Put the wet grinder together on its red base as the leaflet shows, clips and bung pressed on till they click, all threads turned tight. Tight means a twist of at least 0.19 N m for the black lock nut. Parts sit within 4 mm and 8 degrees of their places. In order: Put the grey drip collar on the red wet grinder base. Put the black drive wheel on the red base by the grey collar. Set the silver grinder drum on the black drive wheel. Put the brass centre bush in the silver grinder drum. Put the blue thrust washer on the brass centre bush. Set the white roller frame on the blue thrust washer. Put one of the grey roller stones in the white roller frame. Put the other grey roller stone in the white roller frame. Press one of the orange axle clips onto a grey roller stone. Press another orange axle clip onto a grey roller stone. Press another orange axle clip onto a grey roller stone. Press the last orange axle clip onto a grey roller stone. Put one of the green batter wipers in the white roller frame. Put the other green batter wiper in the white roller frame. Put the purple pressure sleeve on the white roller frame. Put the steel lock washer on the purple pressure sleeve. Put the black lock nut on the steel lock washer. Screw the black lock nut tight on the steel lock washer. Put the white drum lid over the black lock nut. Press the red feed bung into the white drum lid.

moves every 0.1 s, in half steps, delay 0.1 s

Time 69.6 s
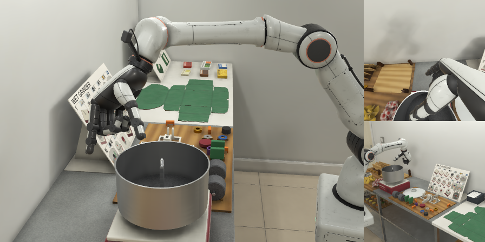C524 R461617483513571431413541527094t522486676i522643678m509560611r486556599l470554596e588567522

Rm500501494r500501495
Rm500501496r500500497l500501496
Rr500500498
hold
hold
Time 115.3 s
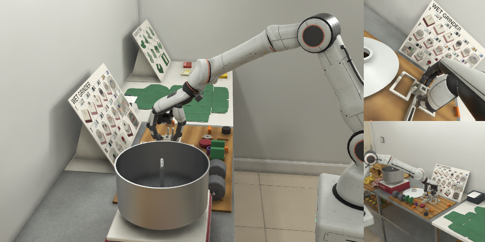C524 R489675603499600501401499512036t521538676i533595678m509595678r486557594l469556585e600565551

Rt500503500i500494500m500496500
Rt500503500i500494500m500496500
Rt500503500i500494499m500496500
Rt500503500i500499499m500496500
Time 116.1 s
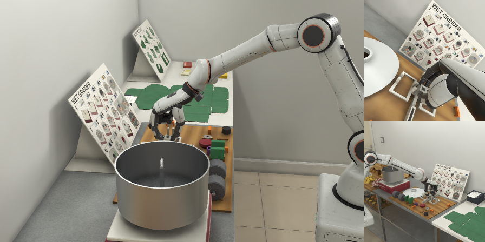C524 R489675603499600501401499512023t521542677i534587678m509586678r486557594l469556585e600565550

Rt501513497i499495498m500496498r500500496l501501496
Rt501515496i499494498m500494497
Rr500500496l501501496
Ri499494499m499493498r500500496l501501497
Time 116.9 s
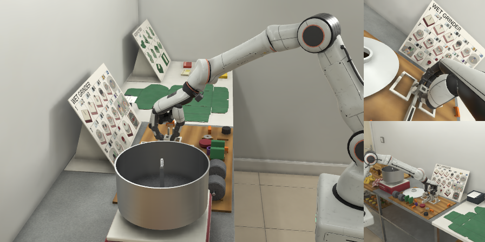C524 R489675603499600501401498512019t521545676i533586678m508586678r486558585l470558577e600565550

Rm500494497r500501496l500501497
hold
R501496498
Rr499502498l500500499
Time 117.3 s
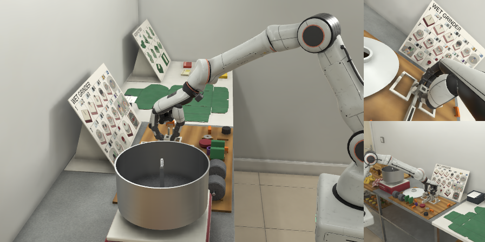C524 R489675603499600501401499512019t521545676i533586678m509586677r486559581l469559573e600565550

hold
R503498499
hold
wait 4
R501482498
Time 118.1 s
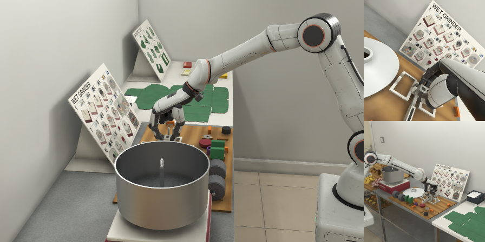C524 R489675603499600501401499512019t521545676i533586678m509586677r486560579l469559573e600565550

R501462498
R501434498
R503416495
R501402487
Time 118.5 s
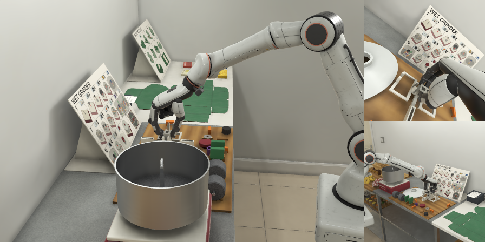C524 R489666603498600501401498512019t521545676i533586678m509586677r486560579l469559573e603562548

R502396481
R502398472
R502400463
R501406450
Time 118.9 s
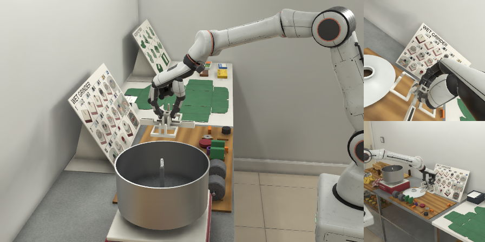C524 R489644598498600501401498512019t521545676i533586678m509586677r486560579l469559573e609558542

R502412439
R503420427
R503432418
R503448409498498499500
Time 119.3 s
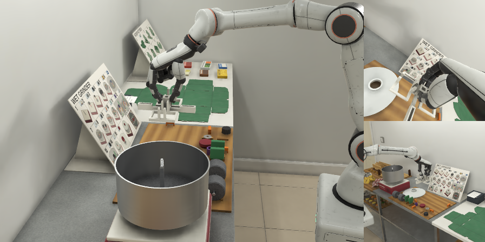C524 R489626584498600501401498512019t522545676i533586678m509586677r486560579l469559573e616554534

R502458404
R504468401
R506476397500498500500t500513497r500501500
R504484396
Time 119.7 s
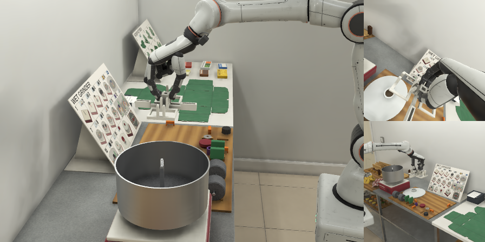C524 R489618563498600501401498512019t521545676i533586678m509586677r486560579l469559573e622552528

R504486396498498499500
R503486398
R504486396
R506486397
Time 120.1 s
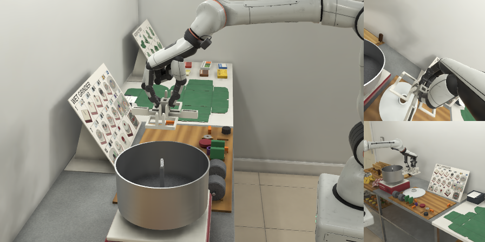C524 R489615540498600501401498511019t521545676i533586678m509586677r486561580l469559573e626551524

R506486397498498499500
R504486396
R503486398
R503488398
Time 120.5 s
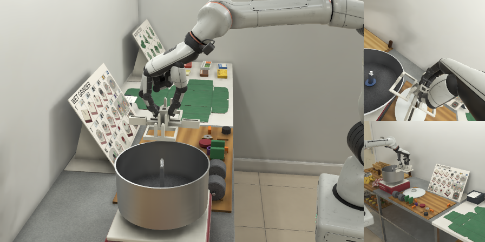C524 R489613517499600501401498510019t521545676i533586678m509586677r486561580l469559573e627551521

R503490398500498500500
R503492398
R503494398
R503498407
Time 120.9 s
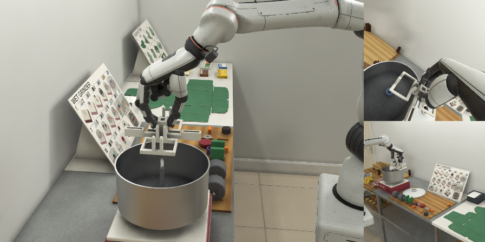C524 R489611494499600502401498510019t521545676i533586678m509586677r486561580l469559573e624551518

R505504417
R505510443
R504514469
R501508487
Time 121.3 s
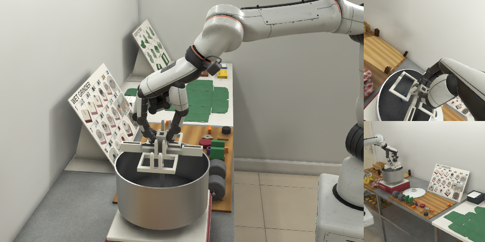C524 R489613478499600502400498510019t521545676i533586678m509586677r486561580l469559573e621552515

R503500499
hold
R503498503498498499500
hold
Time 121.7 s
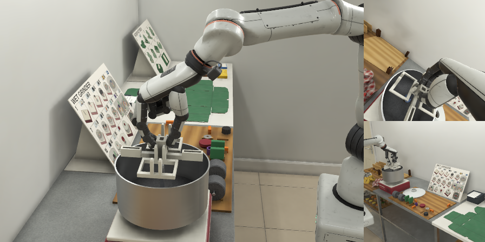C524 R489614477499600501400499509019t521545676i533586678m509586677r486561580l469559573e621552515

hold
hold
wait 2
R503496503
hold
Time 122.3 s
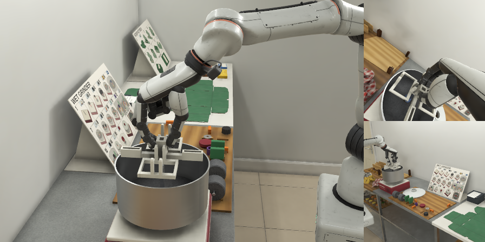C524 R489614477499600501400499509019t521545676i533586678m509586677r486561580l469559573e621552515

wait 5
R501498503500502500500
R501498503498504499500
R502502501
R504508502
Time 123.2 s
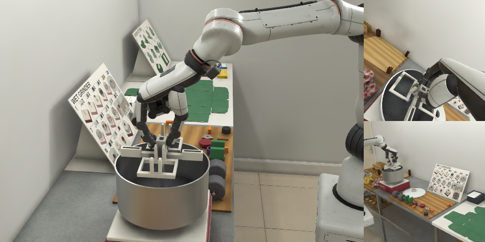C524 R489614477500600500401500511019t521545676i533586678m509586677r486561580l469559573e620552515

R504510502
R504508502
hold
hold
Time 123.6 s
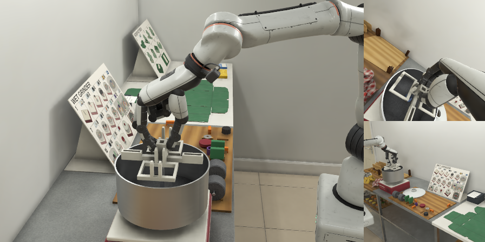C524 R489616477500600500401500510019t521545676i533586678m509586677r486561580l469559573e621552515

R501498503
hold
hold
R502502501
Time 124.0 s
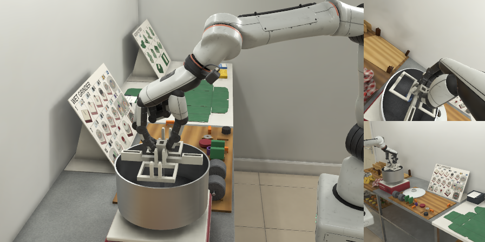C524 R489617477500600500401500510019t521545676i533586678m509586677r486561580l469559573e621552515

R502508501
R504510502
R504508502
hold
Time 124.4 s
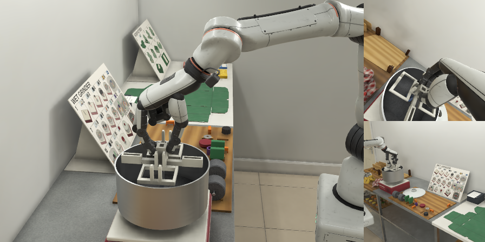C524 R489619477500600500401500510019t521545676i533586678m509586677r486561580l469559573e621552515

R502500501
hold
hold
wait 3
R504500502
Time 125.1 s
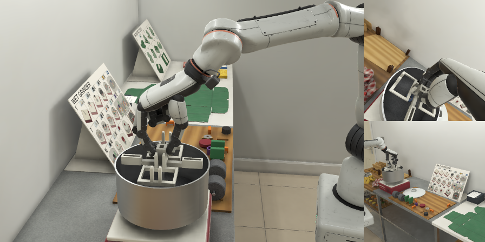C524 R489619477500600500401500510019t521545676i533586678m509586677r486561580l469559573e621552515

R504504502
R501506503
R501504503
hold
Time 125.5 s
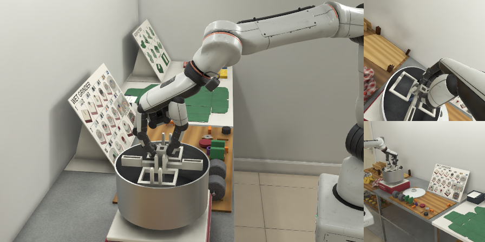C524 R489621477500600500401500510019t521545676i533586678m509586677r486561580l469559573e620552515

hold
hold
R504512502
R504530502
R502546501
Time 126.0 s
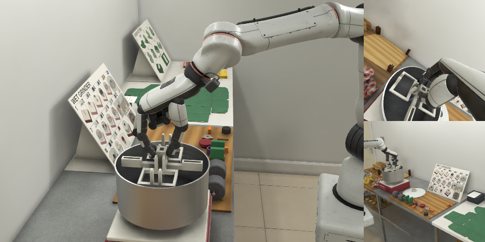C524 R489623477500600500401500510019t521545676i533586678m509586677r486561580l469559573e620552515

R502554501
R502554501
R504546502
R503534503
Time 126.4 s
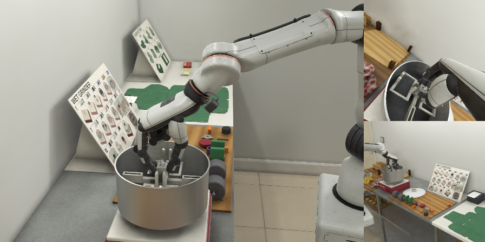C524 R489635477500600500401500510019t521545676i533586678m509586677r486561580l469559573e619553514

R501520503
R502506501
hold
hold
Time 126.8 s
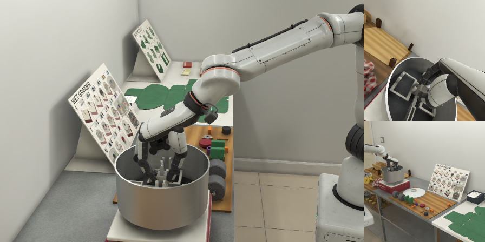C524 R489639477500600500401500510019t521545676i533586678m509586677r486561580l469559573e618553514

hold
Rt500510497i500496498m500496498
Rt500503499i500499499m500498499
Rt500499500i500501500m500501500
R501500503t500499500m500501500
Rt500498500i500502500m500502500
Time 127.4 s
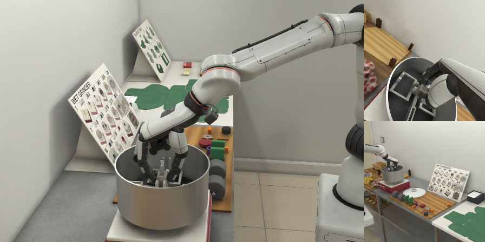C524 R489639477500600500401500510022t521544676i533587678m509587677r486561580l469559573e618553514

Rt500498500i500503500m500502500
R504498502t500494500i500506500m500506500r500499502l500499502
Rt501493500i500508500m500508500r500498506l500500504
Rr500498505l500499505
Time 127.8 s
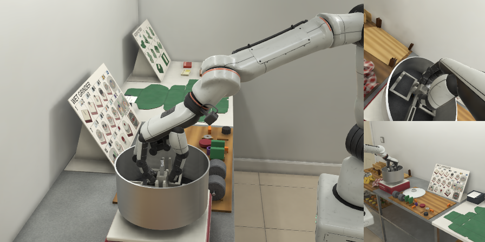C524 R489639477500600500401500510034t521538676i533593677m509594677r486559582l468559575e619553514

Rr500498509
Rl502496505
Rr500499506l502497505
hold
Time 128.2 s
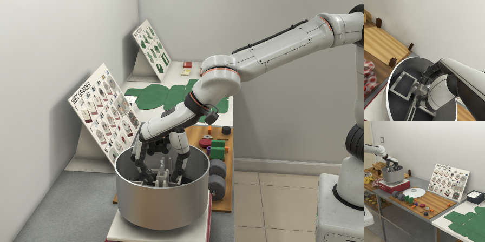C524 R489639477500600500401500510040t521536676i534597677m509597677r486557592l470555581e619553514

Rr500500502l500500502
Rl500500502
R502496501t500497500i500504500m500504500
R502482501t500491500i500510500m500510500
R503462503t500486500i500514500m500514500l500501501
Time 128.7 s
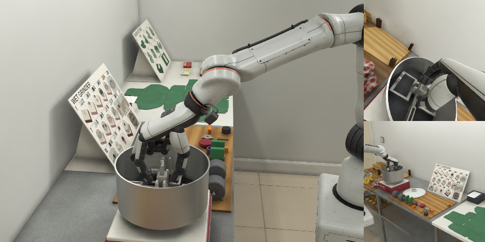C524 R489638477500600500401500510048t521532676i534601677m509601678r486557594l470555584e619553514

R507434508t500483500i500516500m500516500
R516418518503500499500t500486500i500513500m500513500
R533418539506500501500
R548434558509500500500
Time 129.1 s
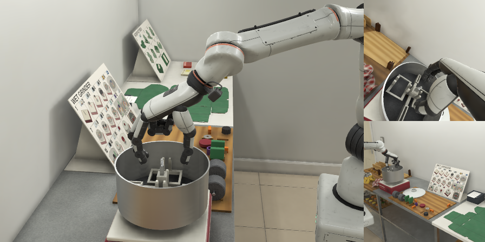C524 R493622482499600502401499511083t521514676i534619678m509619678r486557594l469556585e625551516

R560456574511502501500
R566478581513502500500
R567496584514502498500
R569508585514502498500
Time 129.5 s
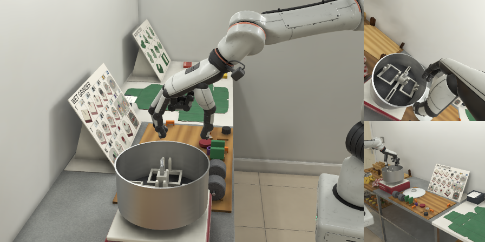C524 R506616499498599511401497511085t521513676i534619677m509619677r486557594l469556585e641550522

R568524582513502500500
R563540578513502500500
R553562566512502497500
R544580558512502499500
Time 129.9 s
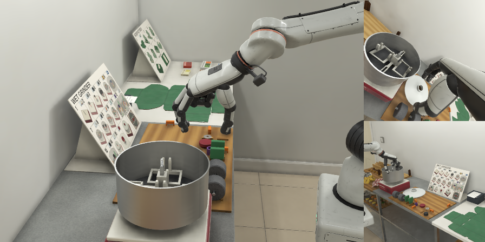C524 R520624515498598519401496512085t521513676i534619677m509619677r486557594l469556585e656551525

R536596545509500500500
R530602536507500499500
R520604524
R514606517503502499500
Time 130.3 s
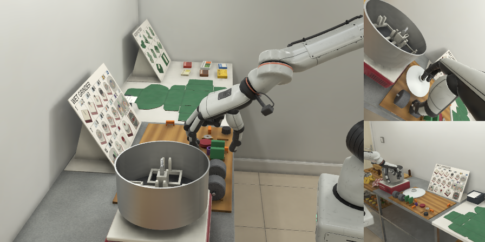C524 R526646523498597524401495512085t521513676i534619677m509619678r486557594l469556585e658551525

R508600510
R506588505502500501500
R505568503
R504546502
